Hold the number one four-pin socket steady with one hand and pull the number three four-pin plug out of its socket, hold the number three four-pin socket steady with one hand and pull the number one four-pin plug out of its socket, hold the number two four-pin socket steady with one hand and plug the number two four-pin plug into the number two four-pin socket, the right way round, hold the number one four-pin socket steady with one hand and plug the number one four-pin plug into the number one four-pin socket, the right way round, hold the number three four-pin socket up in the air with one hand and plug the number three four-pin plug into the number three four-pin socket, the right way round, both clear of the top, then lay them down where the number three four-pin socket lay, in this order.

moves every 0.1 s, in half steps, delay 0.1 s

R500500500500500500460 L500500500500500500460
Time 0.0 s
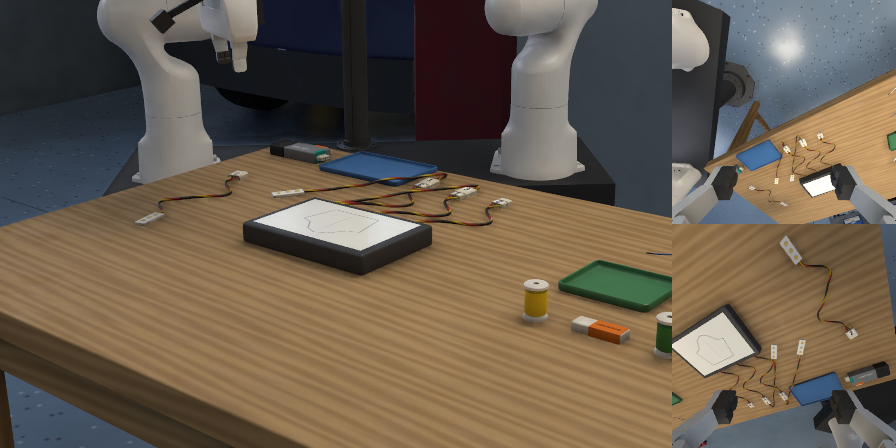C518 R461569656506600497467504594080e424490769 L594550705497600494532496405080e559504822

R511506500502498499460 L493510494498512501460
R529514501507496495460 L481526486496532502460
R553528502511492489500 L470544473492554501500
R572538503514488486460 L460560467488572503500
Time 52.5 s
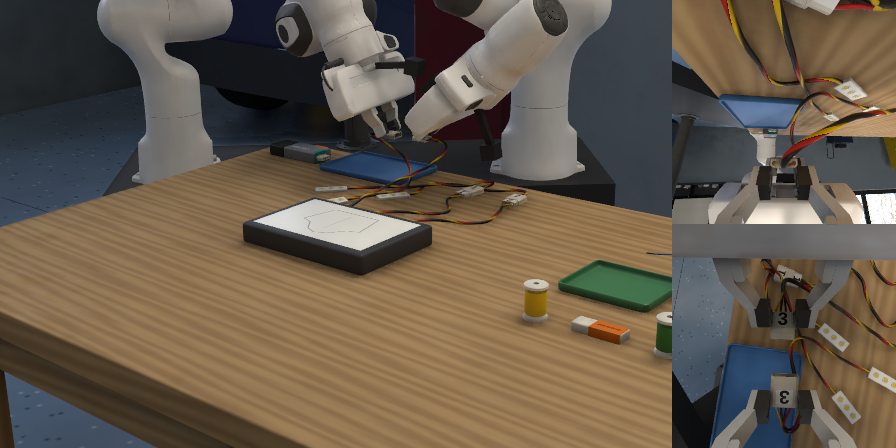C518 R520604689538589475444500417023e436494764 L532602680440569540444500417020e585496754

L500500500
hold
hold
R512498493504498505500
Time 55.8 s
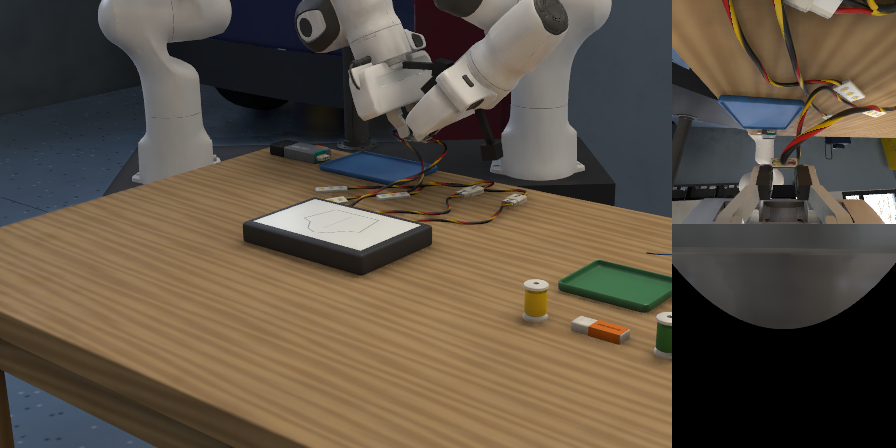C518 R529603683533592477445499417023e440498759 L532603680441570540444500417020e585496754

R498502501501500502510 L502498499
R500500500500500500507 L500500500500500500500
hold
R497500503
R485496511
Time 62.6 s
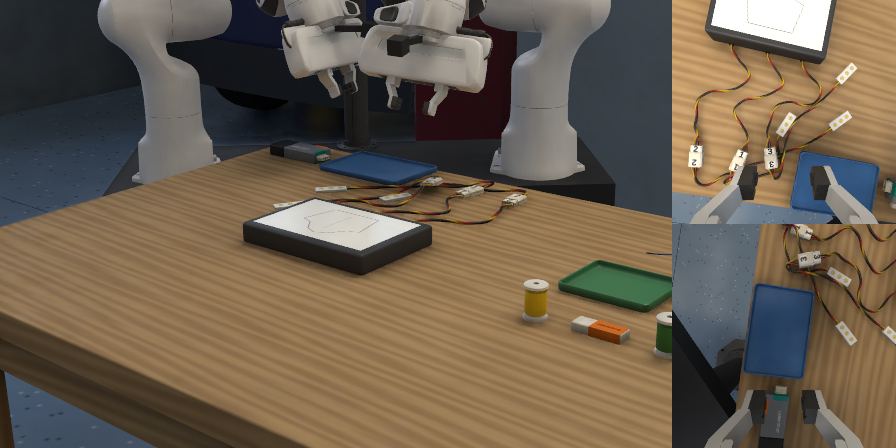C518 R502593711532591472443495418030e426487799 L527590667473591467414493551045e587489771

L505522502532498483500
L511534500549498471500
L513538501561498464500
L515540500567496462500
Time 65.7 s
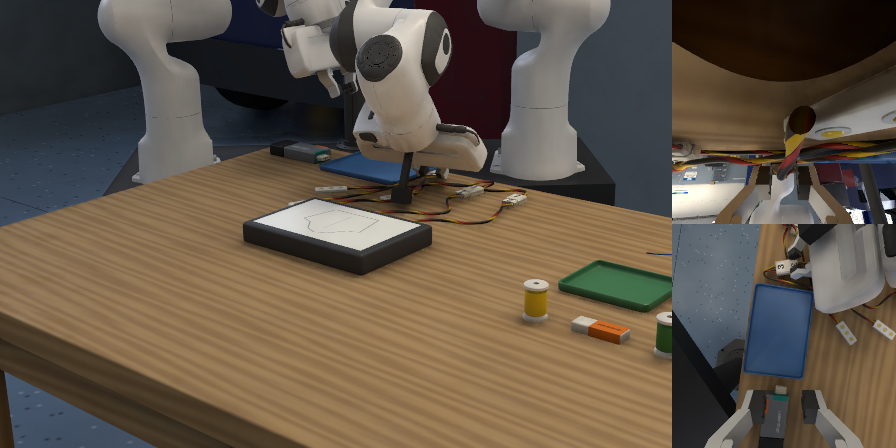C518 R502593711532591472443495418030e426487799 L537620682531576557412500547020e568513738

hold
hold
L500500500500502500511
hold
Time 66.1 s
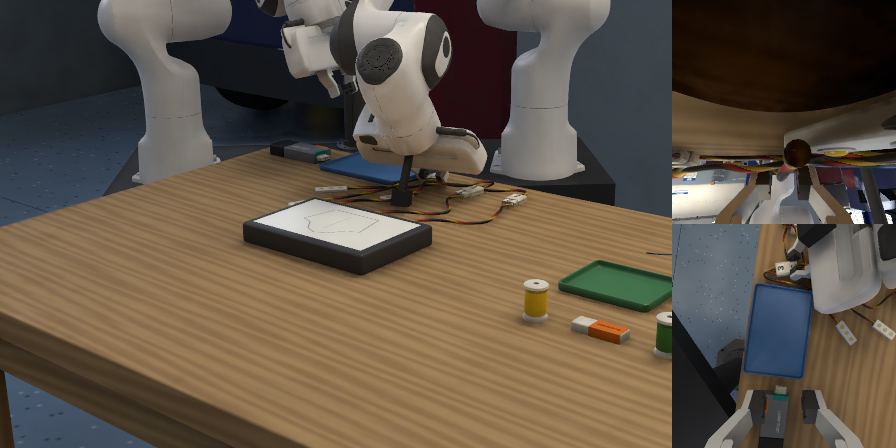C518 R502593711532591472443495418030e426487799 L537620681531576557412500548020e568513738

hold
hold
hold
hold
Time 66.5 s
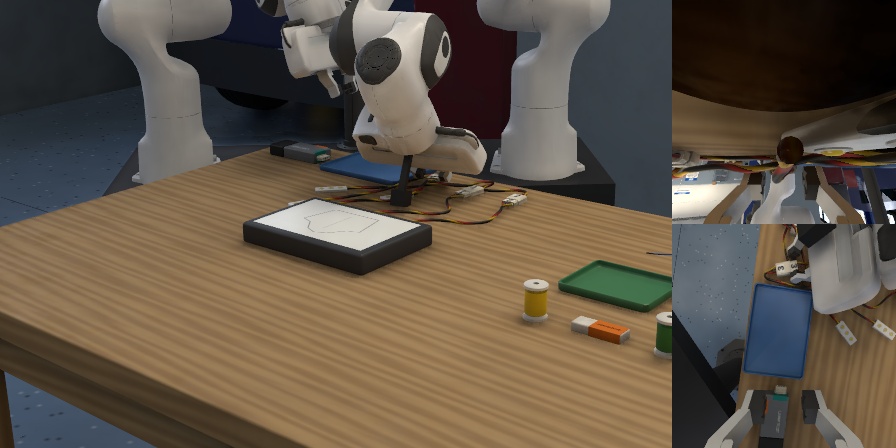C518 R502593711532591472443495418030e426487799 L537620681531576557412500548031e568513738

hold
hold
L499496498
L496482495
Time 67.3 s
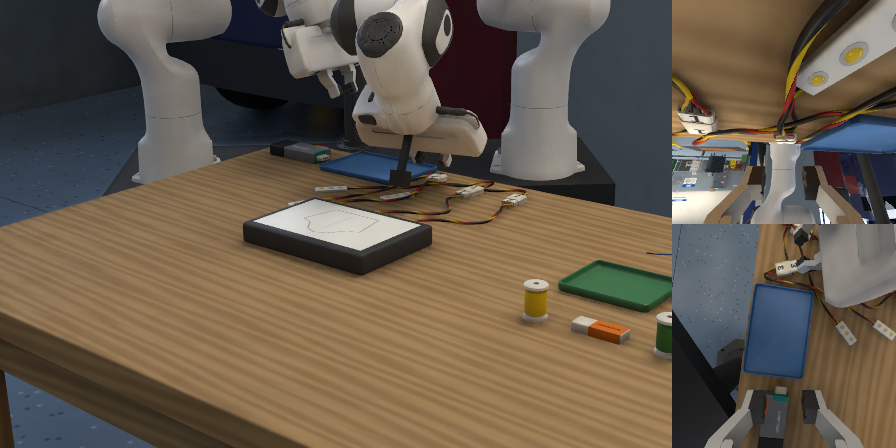C518 R502593711532591473443495418030e426487799 L537610678527583548412501548045e572506744

L527446480436502528500
L532448483431502532500
L531452481429502533500
L532456483429502531500
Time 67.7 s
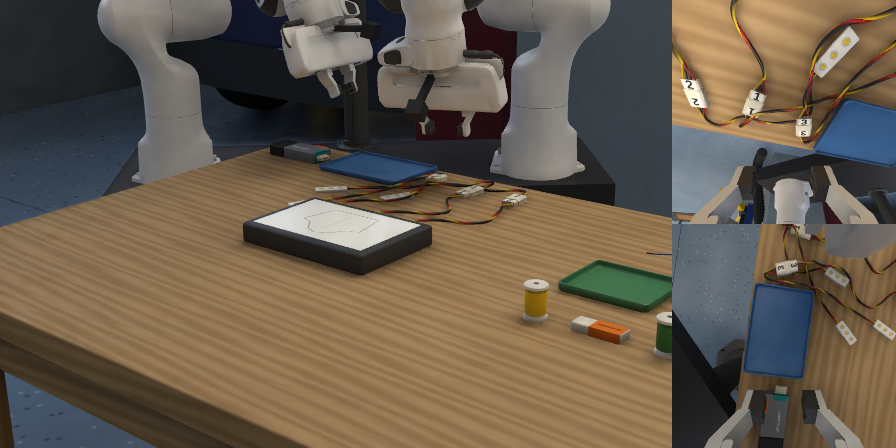C518 R502593711532591473443495418030e426487799 L543599674506600501412505548045e586491767

L529458486432502530500
L523468488447502524500
L516478491464502517500
L507490495481502508500
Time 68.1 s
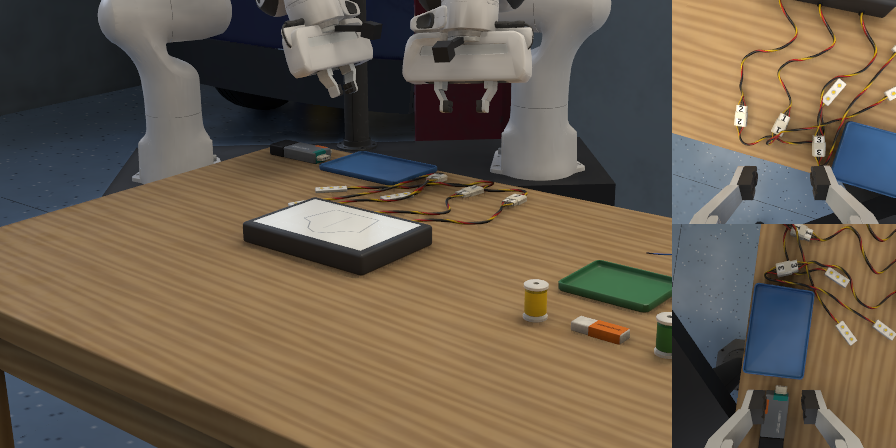C518 R502593711532591473443495418030e426487799 L548591671489592462412508546045e594487780

L502498499494500502500
hold
hold
hold
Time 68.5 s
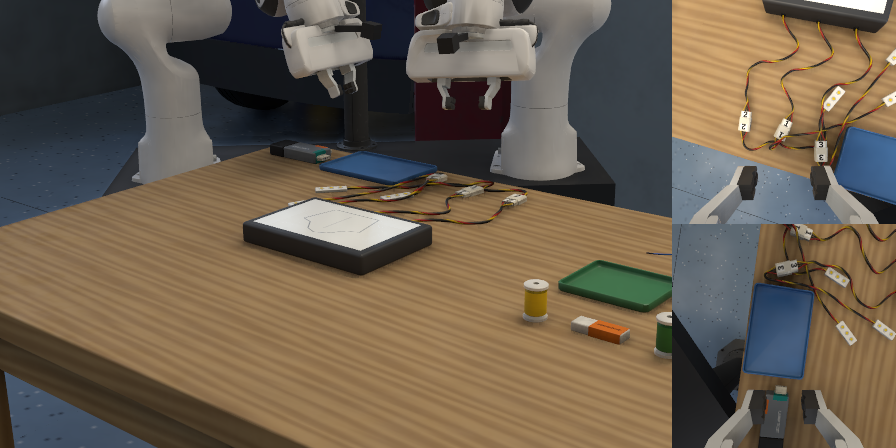C518 R502593711532591472443495418030e426487799 L548591671488591460412509546045e594487780

hold
hold
hold
hold
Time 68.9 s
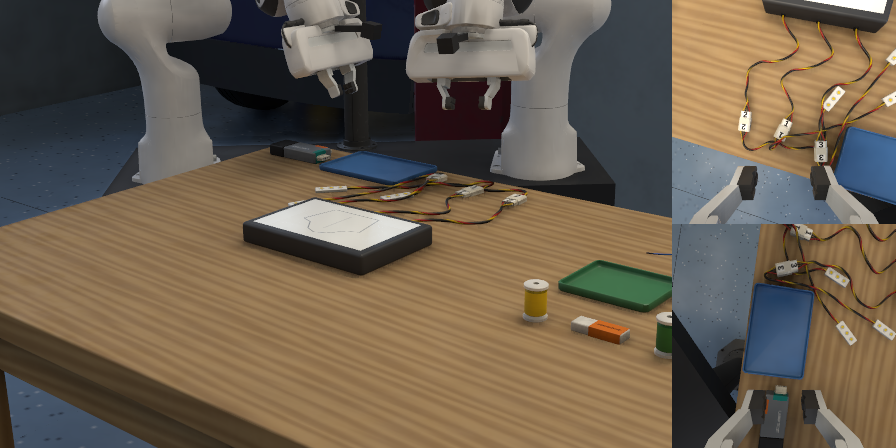C518 R502593711532591472443495418030e426487799 L548591671488591460412509546045e594487780

hold
hold
hold
hold
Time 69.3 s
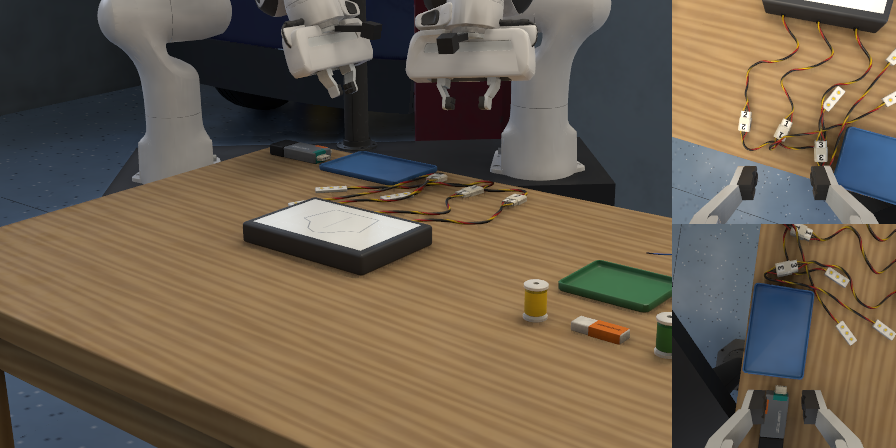C518 R502593711532591472443495418030e426487799 L548591671488591460412509546045e594487780

done
